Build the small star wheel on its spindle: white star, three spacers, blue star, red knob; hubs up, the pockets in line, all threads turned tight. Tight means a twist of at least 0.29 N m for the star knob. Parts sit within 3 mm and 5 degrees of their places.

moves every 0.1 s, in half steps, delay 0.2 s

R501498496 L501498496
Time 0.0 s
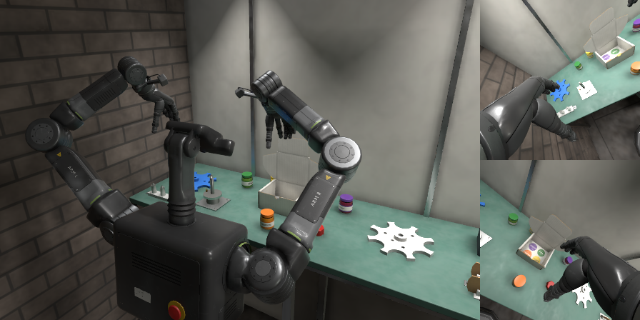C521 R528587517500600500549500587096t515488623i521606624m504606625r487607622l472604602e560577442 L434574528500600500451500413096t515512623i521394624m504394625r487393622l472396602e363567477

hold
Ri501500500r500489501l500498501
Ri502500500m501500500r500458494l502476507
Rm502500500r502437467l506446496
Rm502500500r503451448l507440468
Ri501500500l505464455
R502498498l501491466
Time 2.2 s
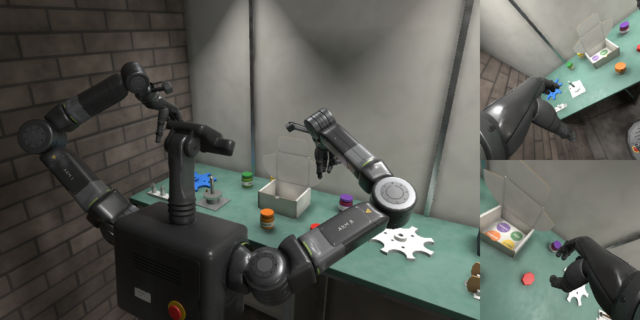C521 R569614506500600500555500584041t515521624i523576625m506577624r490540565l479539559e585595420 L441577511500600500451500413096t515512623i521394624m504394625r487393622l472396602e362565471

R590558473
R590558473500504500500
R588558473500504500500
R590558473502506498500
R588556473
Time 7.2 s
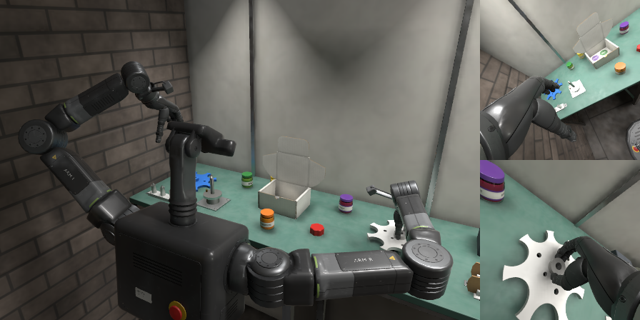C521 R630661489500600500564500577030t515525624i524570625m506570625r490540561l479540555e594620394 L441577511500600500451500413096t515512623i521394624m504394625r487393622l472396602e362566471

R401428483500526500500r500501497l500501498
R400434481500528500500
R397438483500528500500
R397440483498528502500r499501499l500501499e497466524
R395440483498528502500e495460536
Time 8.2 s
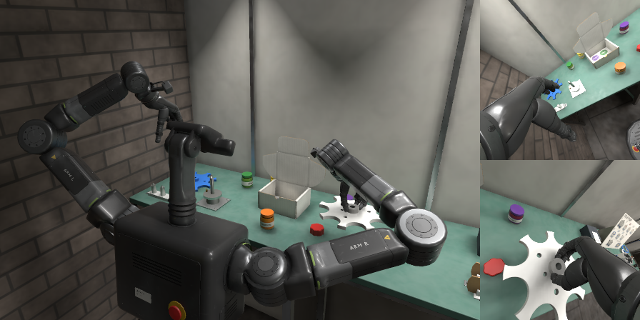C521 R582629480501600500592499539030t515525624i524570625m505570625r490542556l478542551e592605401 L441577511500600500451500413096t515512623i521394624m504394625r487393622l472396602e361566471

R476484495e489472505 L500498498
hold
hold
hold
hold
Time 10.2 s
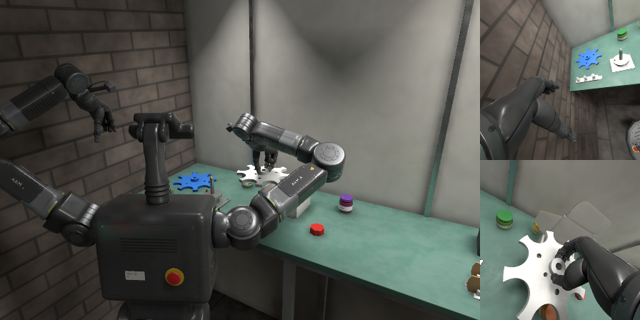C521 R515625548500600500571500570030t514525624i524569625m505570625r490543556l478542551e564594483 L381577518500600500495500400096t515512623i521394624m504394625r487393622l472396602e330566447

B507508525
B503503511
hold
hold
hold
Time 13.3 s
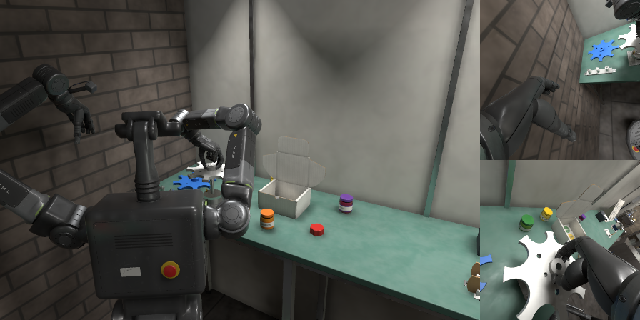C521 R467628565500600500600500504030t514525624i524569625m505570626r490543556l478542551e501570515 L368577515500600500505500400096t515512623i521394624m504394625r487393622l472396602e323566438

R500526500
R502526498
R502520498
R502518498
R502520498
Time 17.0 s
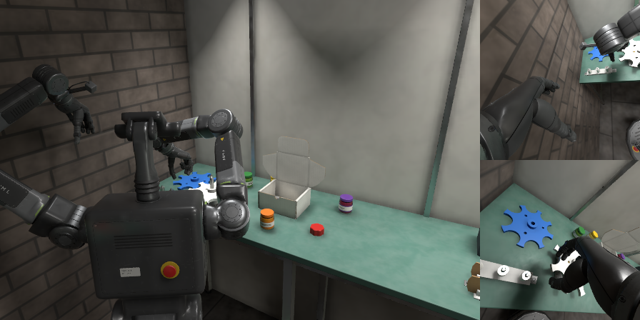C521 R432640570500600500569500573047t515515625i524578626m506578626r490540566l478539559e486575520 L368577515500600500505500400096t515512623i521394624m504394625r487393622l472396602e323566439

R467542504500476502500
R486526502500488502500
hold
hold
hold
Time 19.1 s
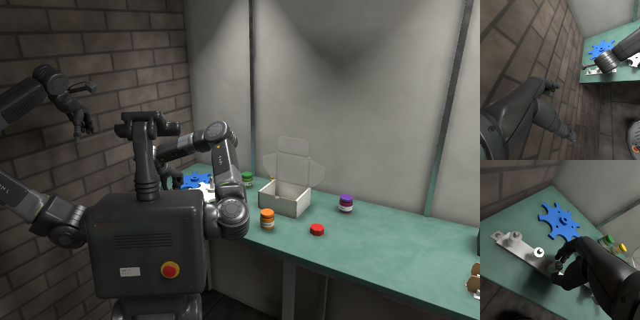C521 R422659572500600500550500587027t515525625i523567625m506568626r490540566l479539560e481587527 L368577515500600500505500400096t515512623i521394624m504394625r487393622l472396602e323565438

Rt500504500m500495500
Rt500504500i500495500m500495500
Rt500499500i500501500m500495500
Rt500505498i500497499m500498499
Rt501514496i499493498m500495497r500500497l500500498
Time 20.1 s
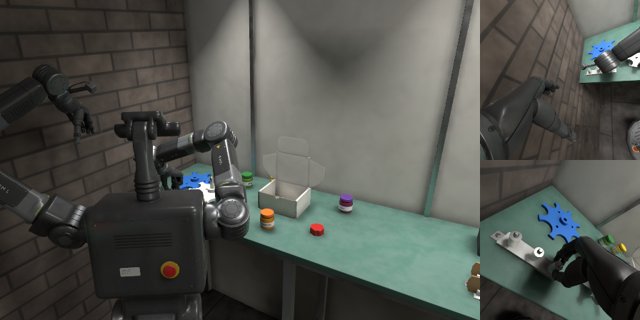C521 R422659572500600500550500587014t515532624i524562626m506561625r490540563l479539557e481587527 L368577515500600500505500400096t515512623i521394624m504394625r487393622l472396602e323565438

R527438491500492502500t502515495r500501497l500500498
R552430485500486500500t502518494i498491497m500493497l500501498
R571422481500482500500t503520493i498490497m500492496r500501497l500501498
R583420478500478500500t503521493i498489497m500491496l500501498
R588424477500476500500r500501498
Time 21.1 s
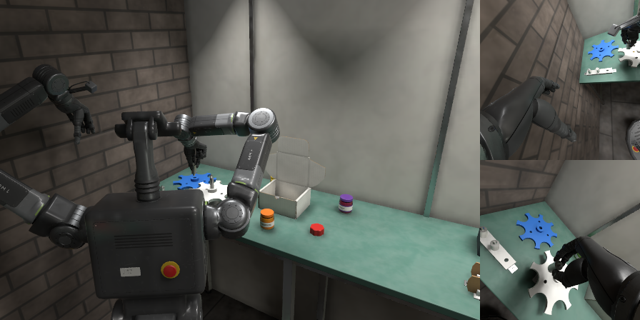C521 R451626564500600501524500597013t515533624i524562626m506560625r490542556l478542551e518574514 L368577515500600500505500400096t515512623i521394624m504394625r487393622l472396602e323565438

R592474475500474500500
R579518480500478500500
R561558484500484500500
R537590491498490500500
R519600496e528542502
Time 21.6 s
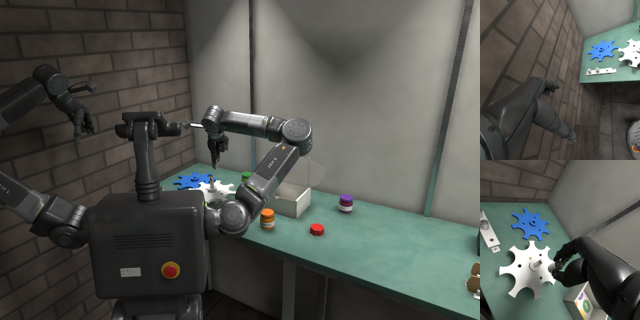C521 R473621559499600500503500600013t515533624i524562626m506560625r490542556l478542551e543579500 L369577515500600500505500400096t515512623i521394624m504394625r487393622l472396602e323566438

R506590499e513530508
R500566498
R500534498500500500500
hold
hold
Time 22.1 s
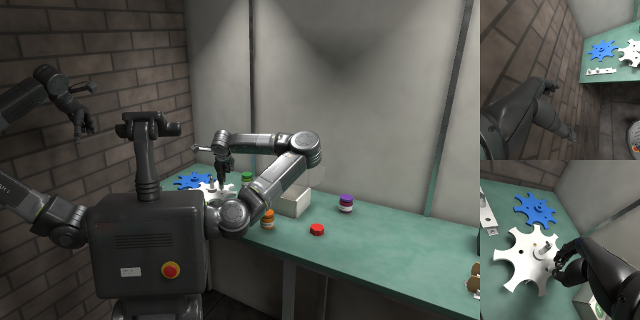C521 R477642558499600499500501600013t515533624i524562626m506560625r490542556l478542551e550590500 L369577515500600500505500400096t515512623i521394624m504394625r487393622l472396602e323566439

hold
hold
hold
R500498502
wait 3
R500504500506500501500i497487496r499501500
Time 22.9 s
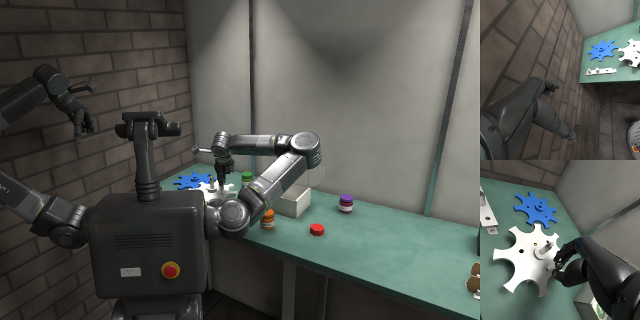C521 R477643558499600499500501600013t515533624i524562626m506560625r490542556l478542551e550590501 L369577515500600500505500400096t515512623i521394624m504394625r487393622l472396602e323566438

R502510500508500503500
R502514500506500503500
R502512500
R500512500
R500510498
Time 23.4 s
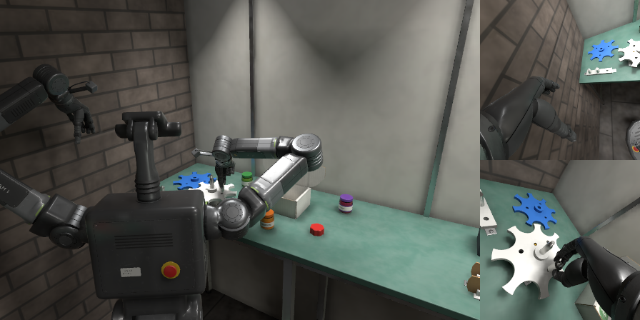C521 R477645558498600503500497600013t515533624i524562626m506560625r489543556l478542551e551592500 L369577515500600500505500400096t515512623i521394624m504394625r487393622l472396602e323566439

R500510498
R500508500
R500506500
hold
hold
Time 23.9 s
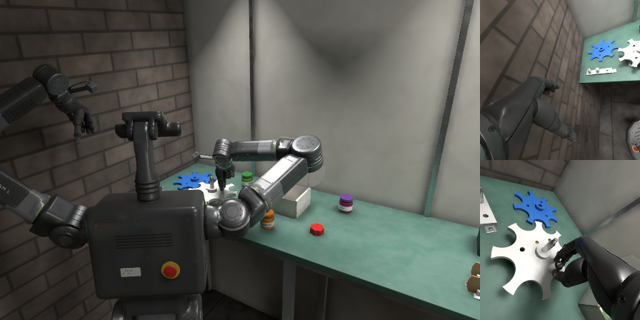C521 R477648558498600503500497600013t515533624i524562626m506560625r489543556l478542551e552593501 L369577515500600500505500400096t515512623i521394624m504394625r487393622l472396602e323566438

Rt501515495i498490496m500494497
R500498500t500505499i499497499m500498499
R500496500t500499500i500501500m500501500
R500492500t500499500i500501500m500501500
R500476498t500499500i500502500m500502500
R500454498t500498500i500502500m500502500
R500432500t500495500i500506500m500506500r500499501l500499501e496472485
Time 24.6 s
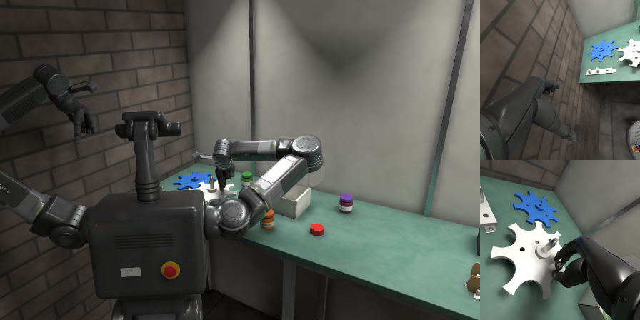C521 R477648559498600503500497600017t515531624i524564626m506562625r489543556l478542551e552593501 L369577515500600500505500400096t515512623i521394624m504394625r487393622l472396602e323566439

R498418502t500494500m500507500r500500503l500500503e492464485
R490402503r500499504l500499504
R477394505r501497505
R456404514t500499500r501497504l501498504
R433426522r500498503
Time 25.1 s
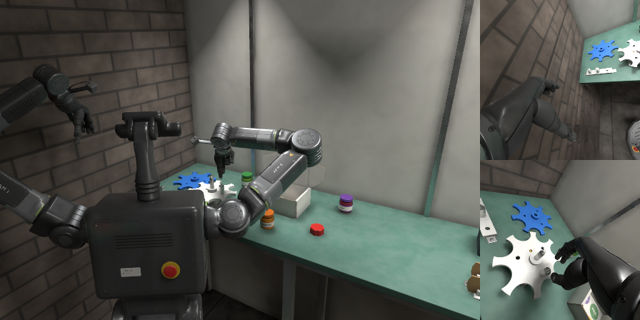C521 R476631559498600503500497600030t515525624i524570626m506569625r490542559l478541554e550586498 L369577515500600500505500400096t515512623i521394624m504394625r487393622l472396602e323566438

R412464529498500500500r500500502l501499503e416454542
R399500533r500500502e409466549
R395528535498500500500l500500502e406482555
R399542533r500501501e409494553
R403548532500500500500r500501501
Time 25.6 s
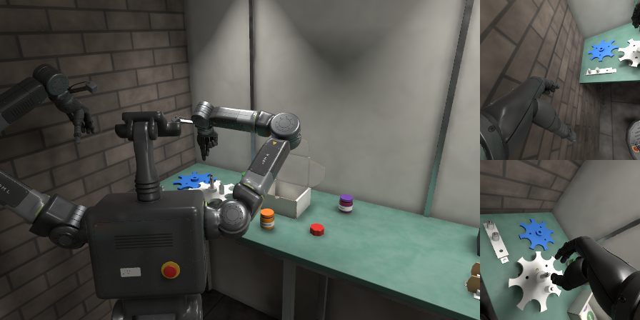C521 R458616564498600502499498600031t515524624i524570626m506570625r490539564l479539559e532575506 L369577515500600500505500400096t515512623i521394624m504394625r487393622l472396602e323566438

R405550530500500500500
R405554530500500500500
R408558528500500500500
R412562527500500500500
R418568526500500500500
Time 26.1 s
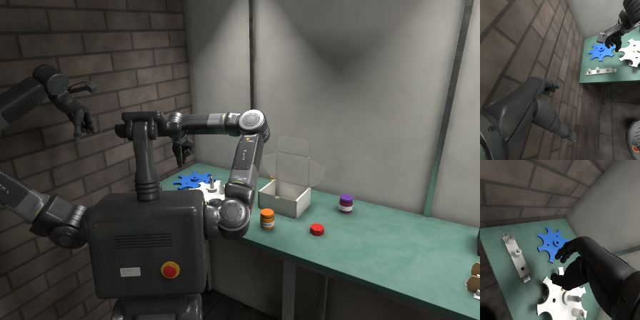C521 R432629573499600501500499600031t515524624i524570626m506570625r490540566l478539560e508577519 L368577515500600500505500400096t515512623i521394624m504394625r487393622l472396602e323566438

R428578523500500500500
R443584519
R466576510
R488560502e481524510
R500544498
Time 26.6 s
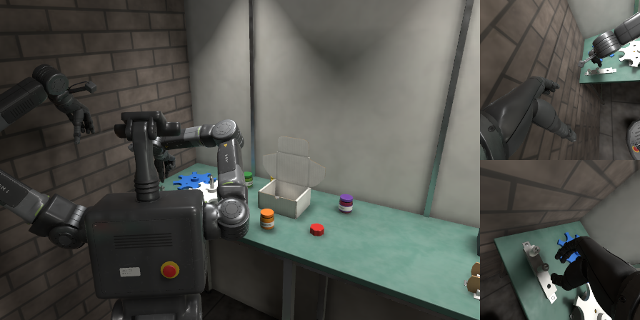C521 R412648579500600499499501600031t515524624i524570626m506570625r490540566l478539560e486587527 L368577515500600500505500400096t515512623i521394624m504394625r487393622l472396602e323565438

R502532498
R502518498500500500500
R502506498
hold
hold
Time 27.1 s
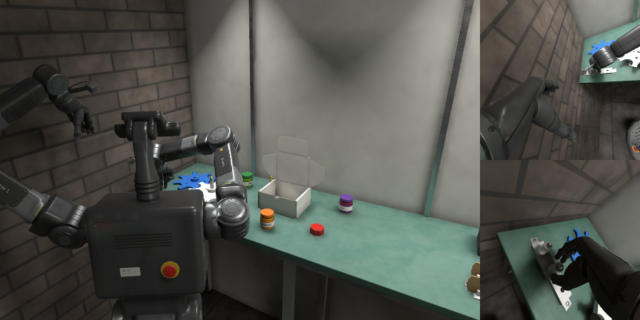C521 R410660580500600500500500600031t515524624i524570626m506570625r490540566l478539560e484592529 L369577515500600500505500400096t515512623i521394624m504394625r487393622l472396602e323565438

hold
hold
hold
R502496496
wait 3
Rt500505500i500493499m501495500
hold
Rt500505500i500494500m500495500
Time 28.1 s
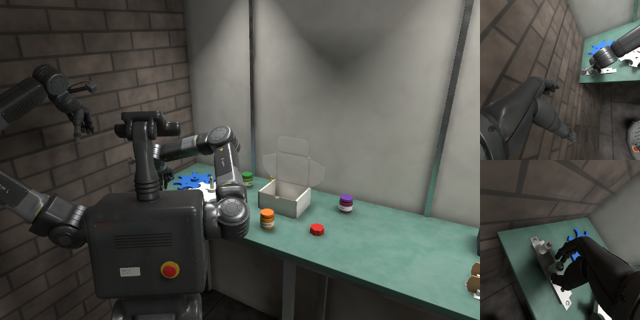C521 R410660580500600500499500600031t515524624i524570626m506570625r490540566l478539560e484592529 L368577515500600500505500400096t515512623i521394624m504394625r487393622l472396602e323565438

Rt500505500i500496500m500495500
Rt500504500i500495500m500495500
Rt500499500i500494500m500495500
Rt500505498i499498499m500498499l501500499
Rt501515496i499496498m499496498r500501498l501500497
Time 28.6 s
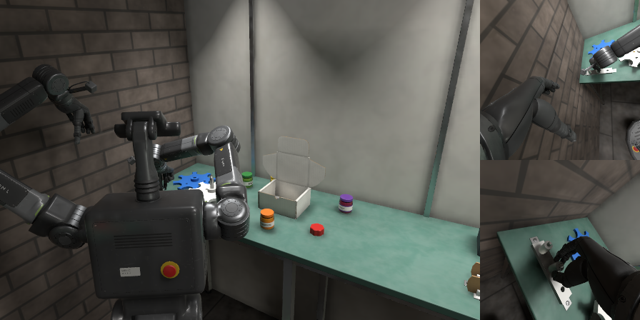C521 R410660580500600500499500600017t515530625i524562626m507562626r490540566l478539560e484592529 L368577515500600500505500400096t515512623i521394624m504394625r487393622l472396602e323565438

Rt503523492i498493497m499493496r500500497
Rt502522493i498491497m499491496l501500497
R502490498i498489496m500489495r500500497l501500497
R502474498r500500497
R508460499500498500500r500500497l500500498
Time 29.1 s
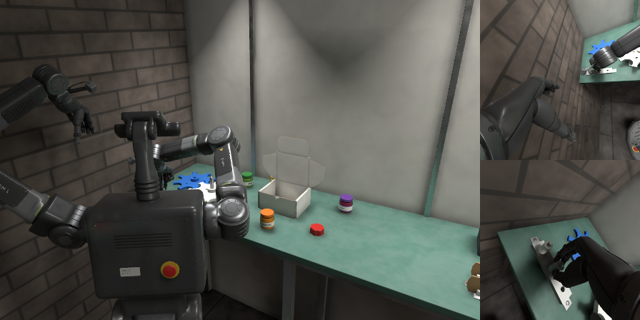C521 R410660580500600500499500600014t515533624i523561625m506562625r490540563l479539557e484592529 L368577515500600500505500400096t515512623i521394624m504394625r487393622l472396602e323565438

R516452498500496500500r500500497l500500498
R537446497500492500500
R563442496500484500500r499501498l500501498
R585442497500478500500
R593446496500476502500
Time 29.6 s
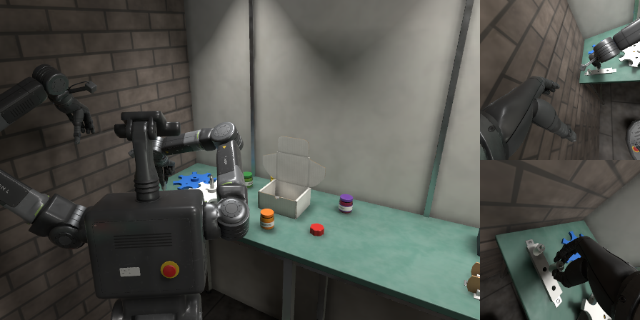C521 R413651579500600500496500600014t515533624i524561625m506562625r491540559l479539553e488588528 L368577515500600500505500400096t515512623i521394624m504394625r487393622l472396602e323565438

R595450496500476500500r500501499l500501499
R598452494500476500500e601494469
R596454494500474500500e597500464
R598456494500474500500r500501499l500501499e596510462
R599466497500474500500e591522463
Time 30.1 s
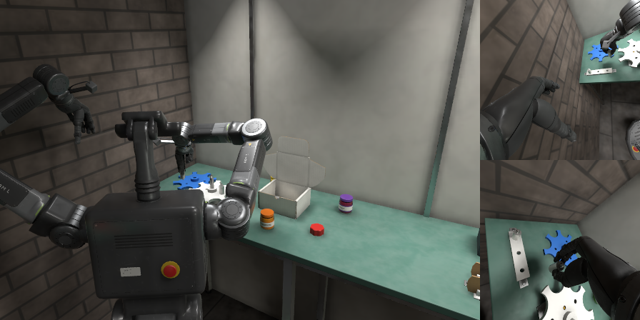C521 R436638579500600500476500597014t515533624i524561625m506562625r490541557l478541551e515584522 L369577515500600500505500400096t515512623i521394624m504394625r487393622l472396602e323565438

R601480497500474500500e588528461
R591506496500476500500
R573540495498482500500
R545554498498488500500
R522556499
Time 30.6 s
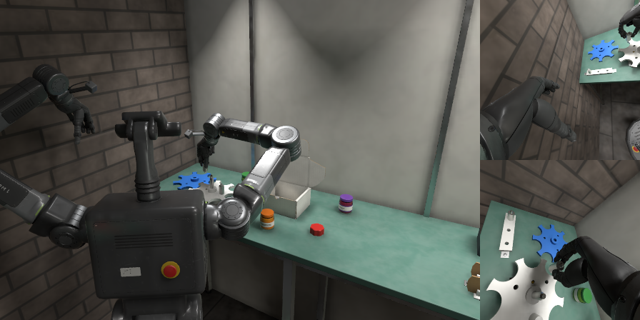C521 R461632578500600500455500589014t515533624i524561625m506562625r490542556l478542551e538590513 L369577515500600500505500400096t515512623i521394624m504394625r487393622l472396602e323566439

R506540499
R500518498
R498502498
hold
hold
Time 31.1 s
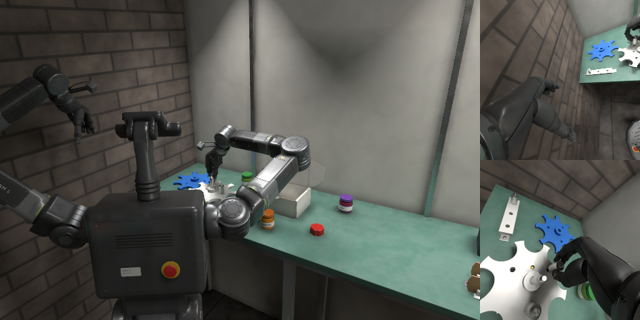C521 R467643578500600499450500587014t515533624i524561625m506562625r490542556l478542550e544597511 L369577515500600500505500400096t515512623i521394624m504394625r487393622l472396602e323566438

hold
hold
R500498500
hold
hold
Rt500520493r500501500
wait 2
R499502496504498501500
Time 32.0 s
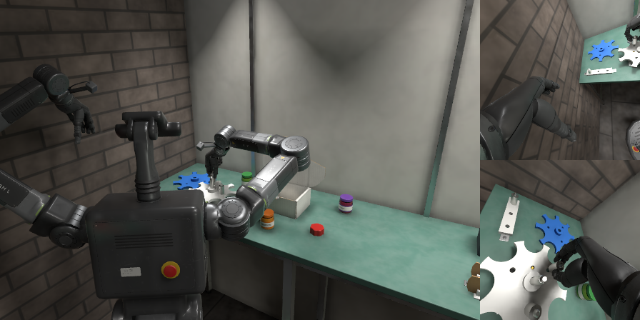C521 R467643578500600499450500587014t515533624i524561625m506562625r490542556l478542550e544597511 L369577515500600500505500400096t515512623i521394624m504394625r487393622l472396602e323566438

R499508494508498501500
R501514496
R500512498
R500512498
R500510498
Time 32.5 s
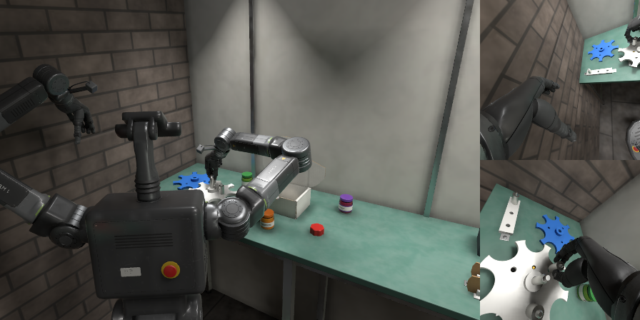C521 R467645578499600503449497586013t514533624i524561625m506562625r490543556l478542550e545598511 L369577515500600500505500400096t515512623i521394624m504394625r487393622l472396602e323566438

R500510498
R500508498
R500506498
hold
hold
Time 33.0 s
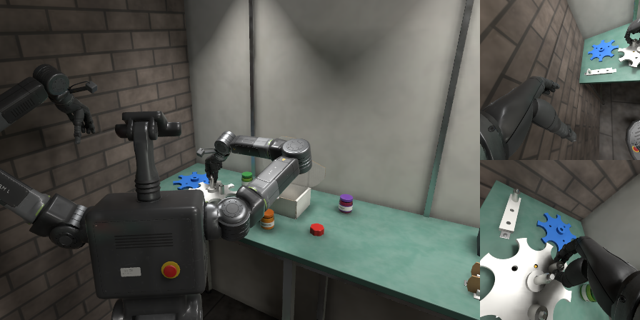C521 R467649578499600503449497586013t514533624i524561625m506562625r490543556l478542550e545599511 L369577515500600500505500400096t515512623i521394624m504394625r487393622l472396602e323566438

Rt501515495i499492497m500491496
R500496498t500505499i500497499m500497499
Rt500499500i500501500m500501500
R500492500t500499500i499502500m500501500
R500476500t500499500i499502500m500502500e497482496
R500458498t500499500i500502500m500502500e495478495
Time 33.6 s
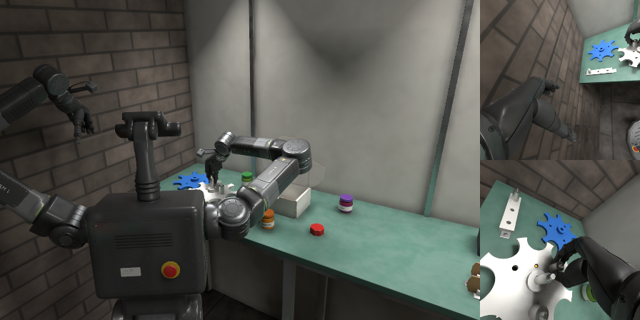C521 R467649578499600503449497586016t514531624i524561625m506563625r490543556l478542550e545599511 L369577515500600500505500400096t515512623i521394624m504394625r487393622l472396602e323566438

R494442499t500495500i500505500m500505500r500499501l500499501e490478499
R482436502t501494500i500506500m500505500r500500503l501497503e479474505
R453440506i500505500r500499504l500499504
R424448510r500497505l500499503
R403466514498502500500m500501500r500497504l500499505
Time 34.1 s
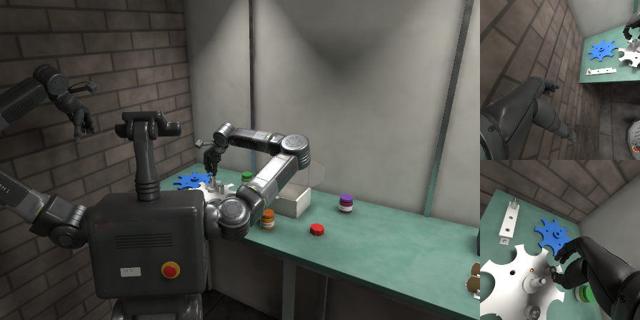C521 R465638578499600503449497586027t514526624i523567625m507568626r490542557l478540552e543595511 L369577515500600500505500400096t515512623i521394624m504394625r487393622l472396602e323566439

R395482515r500498503l501499504
R393494515498500500500r500500502l501500504e406478540
R393502515r500500502
R394506513500500500500
R396510513r500501501
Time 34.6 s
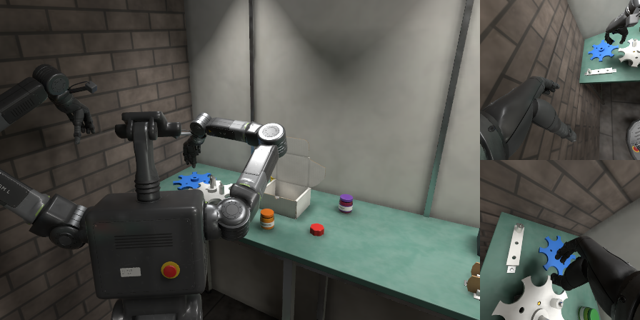C521 R441631581500600501450499586031t515524624i524570625m507570626r490539564l479539558e523587521 L368577515500600500505500400096t515512623i521394624m504394625r487393622l472396602e323566438

R398516513500500500500r500501501
R401524514
R406538512
R416552511
R436570508500502500500
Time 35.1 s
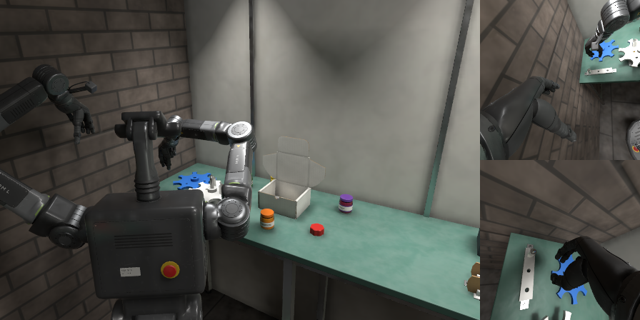C521 R414635585501600500450500586031t515524624i524570625m507570626r490540565l479539560e497589528 L368577515500600500505500400096t515512623i521394624m504394625r487393622l472396602e323566438

R457580505e452534510
R480570501
R496552499
R502540498
R502532498
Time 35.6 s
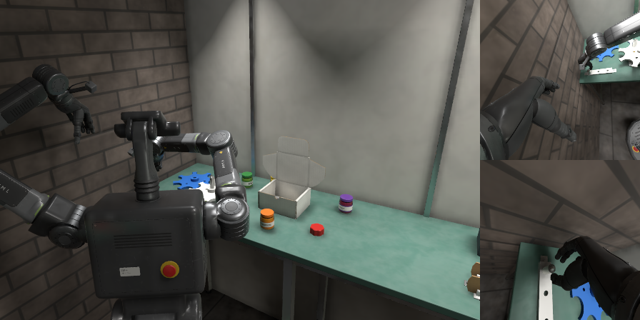C521 R398652587501600500450501587031t515524624i524570625m507570626r490540566l479539560e482597531 L368577515500600500505500400096t515512623i521394624m504394625r487393622l472396602e323565438

R502516498
R502504498
hold
hold
hold
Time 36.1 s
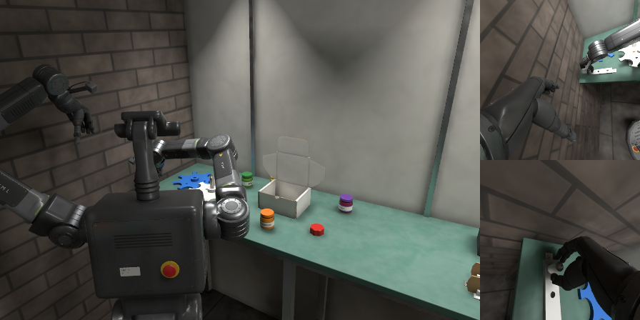C521 R398659587501600500450500587031t515524624i524570625m507570626r490540566l479539560e482600532 L368577515500600500505500400096t515512623i521394624m504394625r487393622l472396602e323565438

hold
R504496499
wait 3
Rt500505500i500496500m500494500
hold
Rt500505500i500495500m500494500
Rt500504500i500495500m500494500
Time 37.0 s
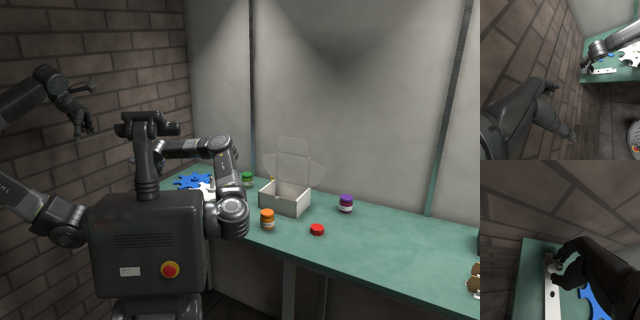C521 R399659587501600500450500587029t515525624i524569625m507569626r490540566l479539560e482600532 L368577515500600500505500400096t515512623i521394624m504394625r487393622l472396602e323565438

Rt500504500i500495500m500494500
Rt500499500i500495500m500494500
Rt500504499i500499500m500497499
Rt501514496i499496498m499495497r500500498l500500498
Rt502523492i499493497m499493495r500500497
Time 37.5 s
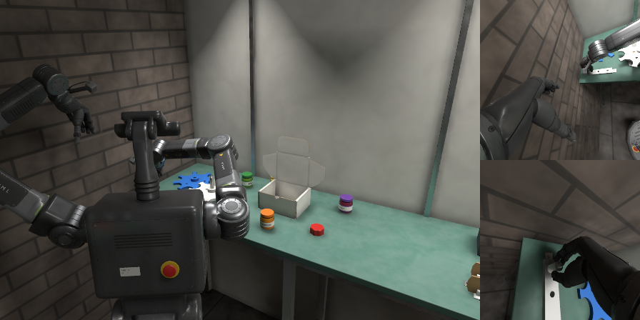C521 R399659587501600500450500587017t515529625i524562626m507560626r490540566l479539560e482600532 L368577515500600500505500400096t515512623i521394624m504394625r487393622l472396602e323565438

Rt502522492i499491497m499491495l501500497
R502488498i498490497m500490495r500500497
R502474498r500500497l501500498
R506456497i498489496l500500498
R515446492500498500500t500519493r499500497l500500498
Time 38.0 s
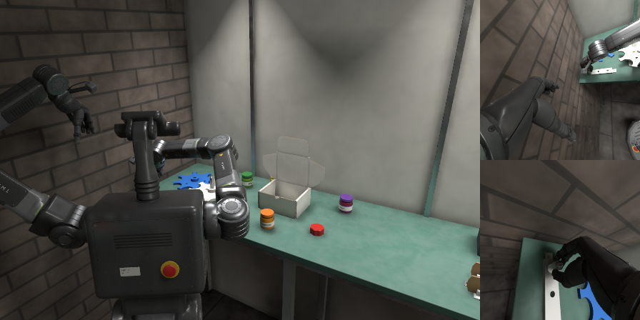C521 R399659587501600500450501587013t516533624i524562625m506560625r491540562l479539557e482600532 L368577515500600500505500400096t515512623i521394624m504394625r487393622l472396602e323565438

R537442481500496500500
R567448466500494502500r500501497l500501498
R590456457500492502500
R599468452500490500500
R601476450500490500500r499501499l500501498e607478471
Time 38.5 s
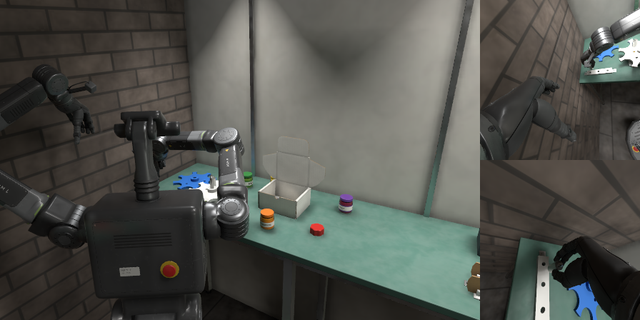C521 R406647584500600500448500586014t516532624i524562625m507560625r490540558l479540554e491593530 L368577515500600500505500400096t515512623i521394624m504394625r487393622l472396602e323565438

R599480448498490500500e605484465
R601484448498490500500e606494461
R601486448498490500500r500502499e607502455
R603492451500490500500
R601496450498492500500
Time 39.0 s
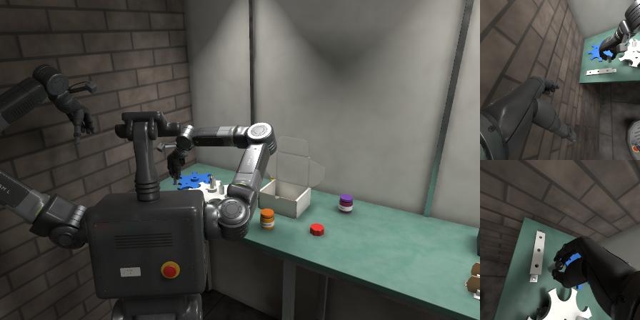C521 R431641572500600500441500581014t516532624i524562625m507560625r490541557l478541551e519588523 L368577515500600500505500400096t515512623i521394624m504394625r487393622l472396602e323566438

R588504457498492500500
R563514468
R535516482500496500500
R515508492
hold
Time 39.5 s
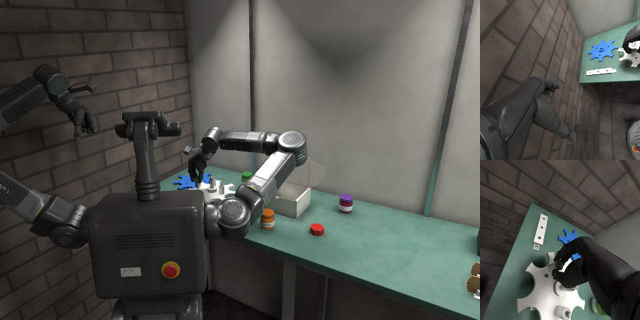C521 R454642561499600500436499577014t516532624i524562625m507560625r490543556l478541551e542593511 L369577515500600500505500400096t515512623i521394624m504394625r487393622l472396602e323566438

R500498500498500498500
hold
R500498500
hold
hold
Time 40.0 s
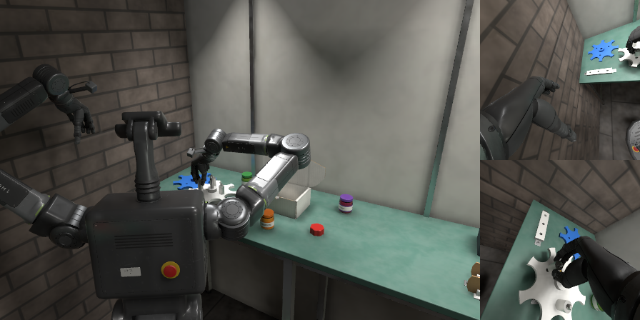C521 R455643560500600500435500576014t516532624i524562625m507560625r490543556l478541551e544594510 L369577515500600500505500400096t515512623i521394624m504394625r487393622l472396602e323566438

hold
R498500500
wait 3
R504504497503500504500
R506510497505500507500
R506512497
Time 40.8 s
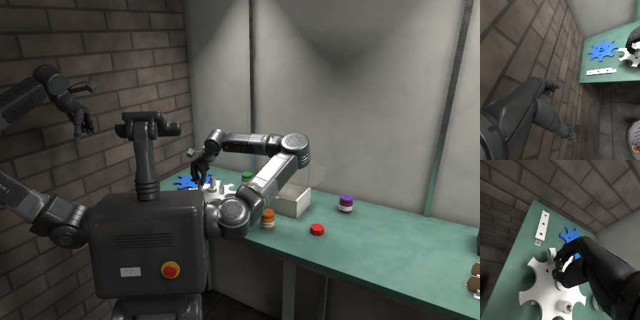C521 R455643560500600500435500576014t516532624i524562625m507560625r490543556l478541551e544594510 L369577515500600500505500400096t515512623i521394624m504394625r487393622l472396602e323566438

R502512498502500502500
R500512498
R500510500
R500508500e498496500
R500510498
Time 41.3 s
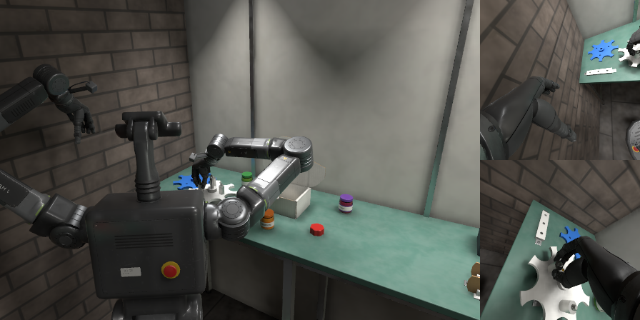C521 R456647560497600502435496576014t516532624i524562625m507560625r490543556l478541551e546597509 L369577515500600500505500400096t515512623i521394624m504394625r487393622l472396602e323566438

hold
hold
hold
Rt500510497i499494498m500495498
Rt500501500i500499500m500499500
R502496500t500499500i500501500m500501500
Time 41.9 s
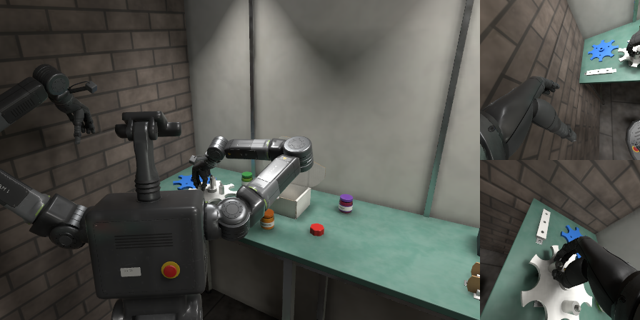C521 R456649560497600502435496576014t516532624i524562625m507560625r490543556l478541551e546597509 L369577515500600500505500400096t515512623i521394624m504394625r487393622l472396602e323566438

R502492500t500499500i500502500m500502500
R500476498t500499500i500502500m500502500
R500456500t500498500i500503500m500503500
R499440506500502500500t500492500i500508500m500510500r500498504l500500502
R495438520500506498500t500486500i500513500m500514500r500499503l500499503
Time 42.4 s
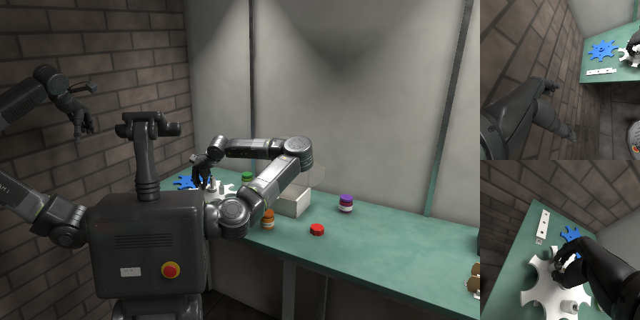C521 R456647560497600502435496576019t516530624i524564625m507563626r490543556l478541551e546596509 L369577515500600500505500400096t515512623i521394624m504394625r487393622l472396602e323566438

R488452549500512498500t500487500i500511500m500513500r500498507l501498506
R480474578500520500500r500499505l500499504e447478534
R475500598498526500500i499503500r500500504l500500503e434484544
R473518603498528498500r500500502l500500502e429494547
R474532606498528498500r500500502e425508551
